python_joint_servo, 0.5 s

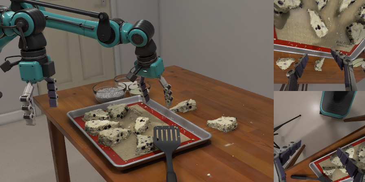R joints -1 16 116 0 90 1, 525 -171 149, 0 0 -100, 0 100 0, 116. L joints -9 60 100 -17 86 78, 780 140 85, 10 28 -96, -93 36 1, 80. Torso joints 15. Camera 1023 -973 528, -26 91 -34, 97 25 -5
right.servo_j([-0.015, 0.284, 2.030, 0.000, 1.569, 0.015])
right.gripper.move(0.116)
left.servo_j([-0.151, 1.051, 1.743, -0.295, 1.509, 1.365])
left.gripper.move(0.080)
torso.move(0.015)

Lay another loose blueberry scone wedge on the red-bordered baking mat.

left.servo_j([-0.011, 1.145, 1.676, -0.276, 1.316, 0.857])
